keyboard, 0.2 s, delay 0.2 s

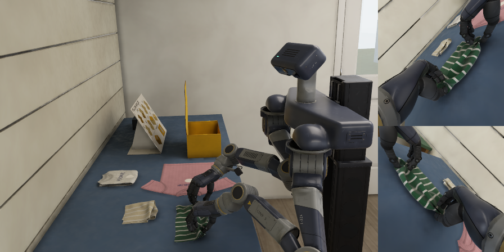R 9 705 1296, -25 96 -11, -87 -28 -40, 18, tips 15 30 124, 21 63 125, 4 63 125, -13 64 122, -28 66 109. L 7 704 1117, -25 96 13, 86 28 -44, 19, tips 15 -30 125, 21 -64 125, 4 -64 125, -12 -64 121, -28 -66 109. Base. Camera 728, -1 29 96, 100 4 0

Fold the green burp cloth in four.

R> d2 w2 l2 z12 thumb 0 -2 0 index 0 3 0 middle 0 2 0 ring 0 2 0 little 0 3 0 L> d2 k1 l2 z11 thumb 0 3 0 index 0 -3 0 middle 0 -3 0 ring 0 -3 0 little 0 -3 0
